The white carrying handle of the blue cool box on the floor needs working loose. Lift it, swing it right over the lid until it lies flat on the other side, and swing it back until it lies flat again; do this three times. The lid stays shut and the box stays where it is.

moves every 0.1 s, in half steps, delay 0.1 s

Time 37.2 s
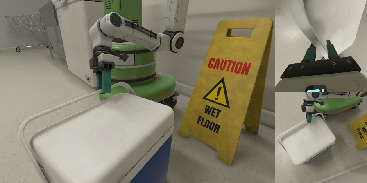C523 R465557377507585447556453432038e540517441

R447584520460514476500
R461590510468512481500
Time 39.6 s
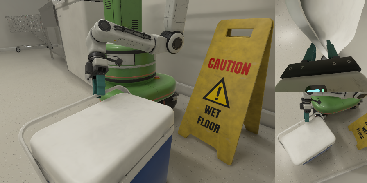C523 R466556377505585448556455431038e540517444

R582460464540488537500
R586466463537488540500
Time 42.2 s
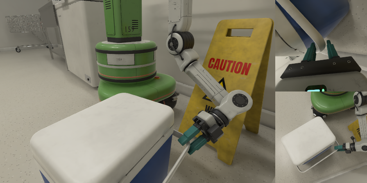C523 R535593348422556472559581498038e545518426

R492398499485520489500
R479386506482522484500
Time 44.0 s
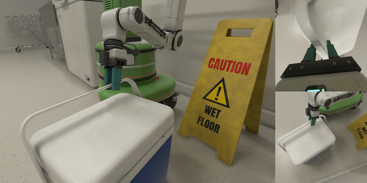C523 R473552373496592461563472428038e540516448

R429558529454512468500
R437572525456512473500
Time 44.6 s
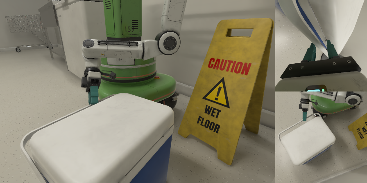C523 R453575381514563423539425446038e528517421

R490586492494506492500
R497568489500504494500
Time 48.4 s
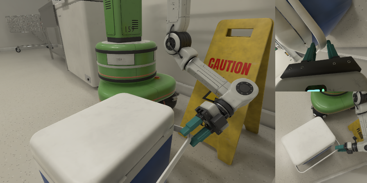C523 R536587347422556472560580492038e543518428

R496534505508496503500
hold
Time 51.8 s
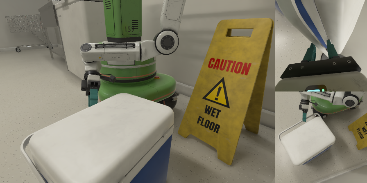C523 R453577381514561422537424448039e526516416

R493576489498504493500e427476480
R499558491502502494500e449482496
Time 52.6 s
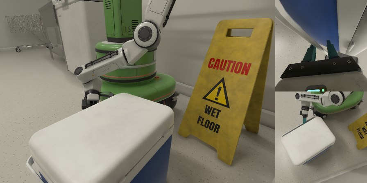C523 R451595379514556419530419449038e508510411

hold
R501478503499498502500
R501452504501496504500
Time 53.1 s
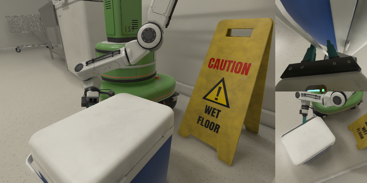C523 R451591380514557419532420449038e513512411

R519408506513492511500
R526408498521492513500
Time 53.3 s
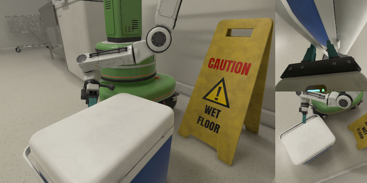C523 R452582380514560421535422448038e522515413

R535410491526490517500e566514623
R547416480533488522500e547502619
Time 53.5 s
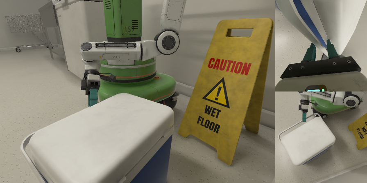C523 R454572381513567427540429443038e531517423

R562426472539488523500e536494601
R574434468543488529500
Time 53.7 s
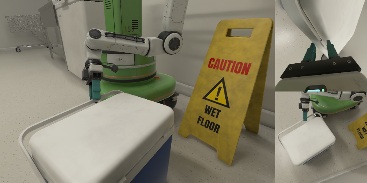C523 R460561378509579439550443435038e537517441

R579446465544488532500
R582456462541488535500
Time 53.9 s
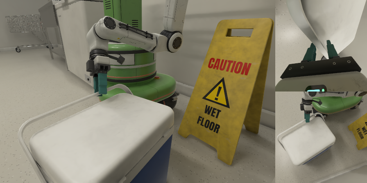C523 R468555375502588453559461429038e539516448

R584464463538488538500
R588472464535486541500
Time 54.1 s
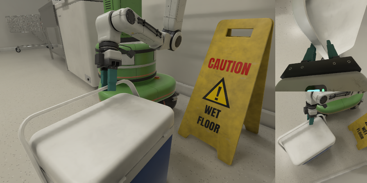C523 R474551372495593463564475427038e539516450

R589478462530482542500
R591488461524478542500
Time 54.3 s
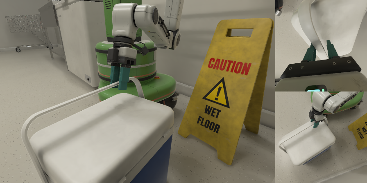C523 R486548368479595477571499430038e537515452

R593498461520472542500
R596508460517470544500
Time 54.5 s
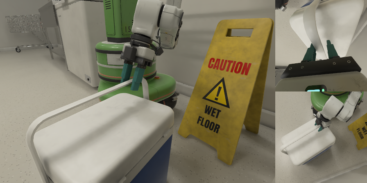C523 R493547365469593481575511435038e536515452

R596518460516470541500
R594530460514472540500
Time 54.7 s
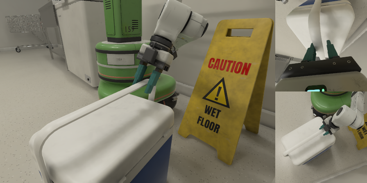C523 R503547361457588483578528444038e535515452

R591542461514474540500
R587554461512474540500
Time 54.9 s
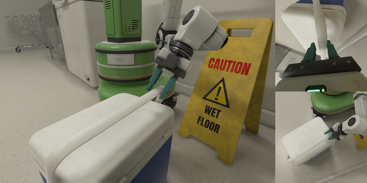C523 R513550356446582482578542454038e535516448

R581566466513476538500
R569584470514476534500
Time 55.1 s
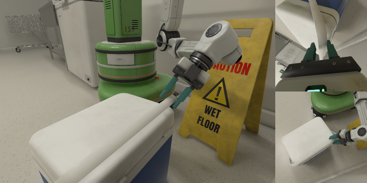C523 R524557351433572480574559466038e537517440

R556596477515476530500
R538608487517476525500
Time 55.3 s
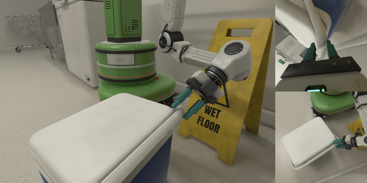C523 R530564349428566478569567473038e538518437

R523610493517478518500
R508600501517482512500
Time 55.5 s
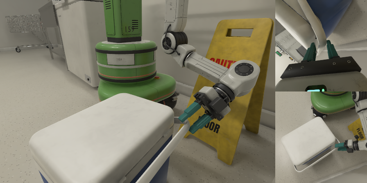C523 R535575347423559475564575483038e541518432

R499582504515486507500
R496560507511490504500
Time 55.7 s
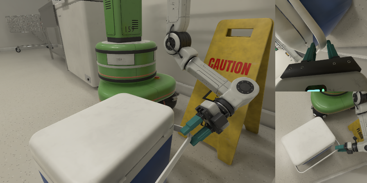C523 R536588347422556473560580493038e544518426

R496538507508494503500
R496518505
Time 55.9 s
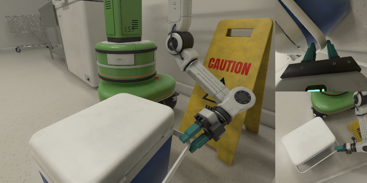C523 R536593348422555472558581498038e545518425

R497506501
R498502499501500498500
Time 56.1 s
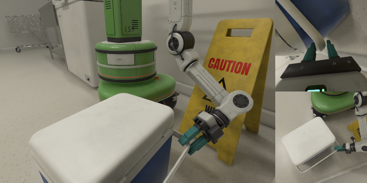C523 R535595348422555472558582499038e545518425

hold
R499500502500500500540
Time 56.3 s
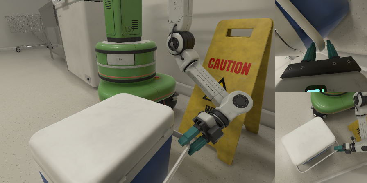C523 R535595348422556472558581499038e545518425

R509492505500500500540
R523482508500500500540
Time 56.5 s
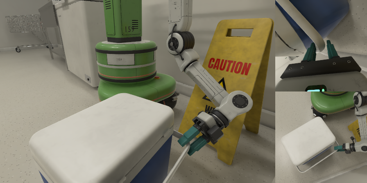C523 R535595348422556472558581499038e545518425

R540472513500500500540
R552462520500500500540
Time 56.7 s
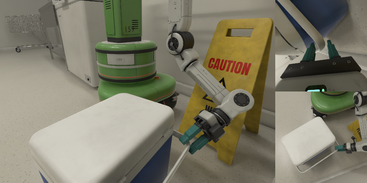C523 R537593349422556472558581499046e545518426

R552450520500500500539
R546440515
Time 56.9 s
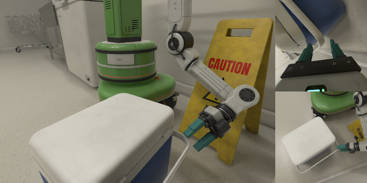C523 R543590351422556471558581499064e545518427

R534430511
R527424509
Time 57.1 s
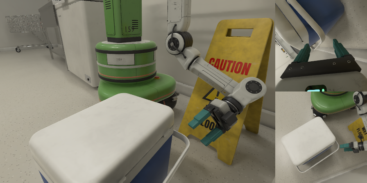C523 R548583352422556471559581499078e544518428

R518424508
R513430504
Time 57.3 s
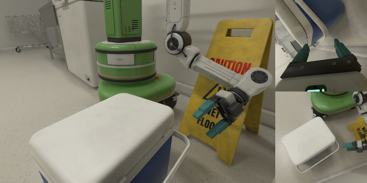C523 R551575353422556471559581499089e543518430

R508444503
R502460501
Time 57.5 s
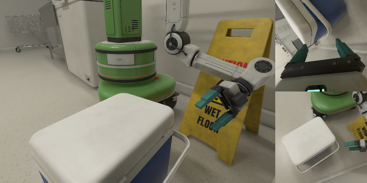C523 R552568354422556471559581500094e543518431

R500476500
hold
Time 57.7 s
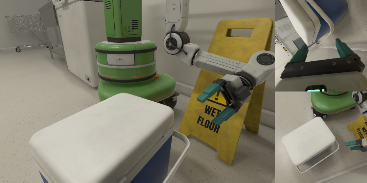C523 R553564354422556471559581500094e542518431

hold
hold
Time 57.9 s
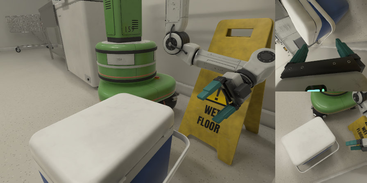C523 R553562354422556472559581499094e542518431

hold
hold
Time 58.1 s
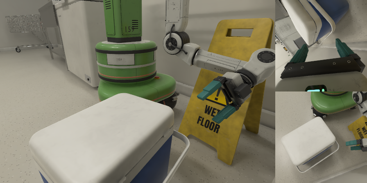C523 R553562354422556472558581499094e542518431

hold
hold
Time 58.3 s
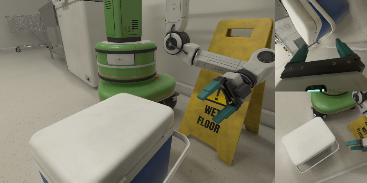C523 R553562354422556472558581499094e542518431

hold
hold
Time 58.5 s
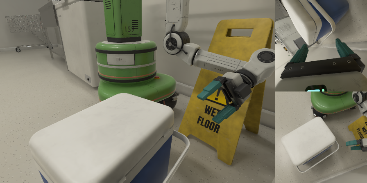C523 R553562354422556472558581499094e542518431

hold
hold
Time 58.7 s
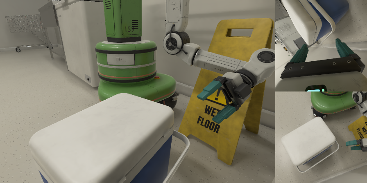C523 R553562354422556472558581499094e542518431

done
